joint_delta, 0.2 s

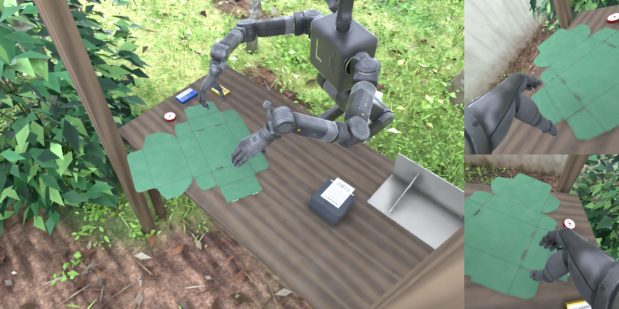R joints 95 17 -75 66 73 -72 58, 655 -13 902, -20 36 -91, 97 -2 -22, 61, tips 15 9 125, 21 85 126, 4 85 125, -12 85 121, -28 89 109. L joints 86 48 -49 70 71 -79 10, 653 359 942, -4 -12 -99, -99 11 3, 96, tips 15 12 123, 21 -106 124, 4 -106 125, -13 -107 122, -28 -104 102. Torso joints 187. Base. Camera 1000 1062 1898, -23 -59 -77, -93 38 -1

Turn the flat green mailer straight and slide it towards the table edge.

R519461464388472517391510t500495500i500504500m500505500r500505500l501501500 L519422474340463539460500 B500500500
